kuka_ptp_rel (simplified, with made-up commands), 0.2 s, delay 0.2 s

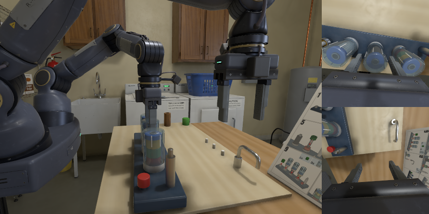R joints -10 43 -40 62 7 75 74, 571 -362 203, 0 0 -100, 100 -9 0, 72. L joints -23 62 37 78 -49 72 -109, 424 -140 131, 0 0 -100, -5 -100 0, 72. Torso joints 572. Base. Camera 315 -646 280, 27 95 -17, 96 -27 0

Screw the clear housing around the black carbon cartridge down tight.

R: PTP_REL {A1 -0.02, A2 -0.05, A3 -0.01, A4 -0.06, A5 -0.02, A6 0.11, A7 0.01}
L: PTP_REL {A1 -2.37, A2 -1.06, A3 -4.07, A4 -0.24, A5 3.44, A6 -1.30, A7 22.26}
